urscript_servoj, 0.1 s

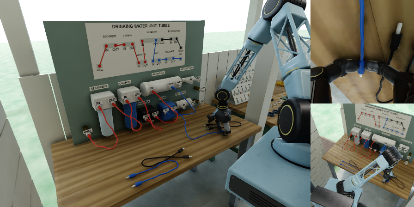R joints 55 46 26 124 -67 28 58, 482 -318 6, -5 -12 -99, 85 -52 2, 8, tips 0 -18 157, 30 129 153, 0 13 159, -30 116 164. Torso joints 535. Base. Camera 8 627 636, 71 -58 -39, -64 -76 -3
servoj([0.9638, 0.7964, 0.4487, 2.1597, -1.1621, 0.4823, 1.0176])
rq_move(242)
set_thumb([0.000, -0.018, 0.157])
set_index([0.030, 0.129, 0.153])
set_middle([0.000, 0.013, 0.159])
set_ring([-0.030, 0.116, 0.164])
set_torso([0.535])
set_base([0.000, 0.000, 0.0000])

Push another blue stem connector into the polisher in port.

servoj([0.9750, 0.8052, 0.4618, 2.1502, -1.1407, 0.4979, 0.9912])
rq_move(255)
set_thumb([0.000, -0.002, 0.148])
set_index([0.030, 0.128, 0.153])
set_middle([0.000, -0.011, 0.144])
set_ring([-0.030, 0.122, 0.160])
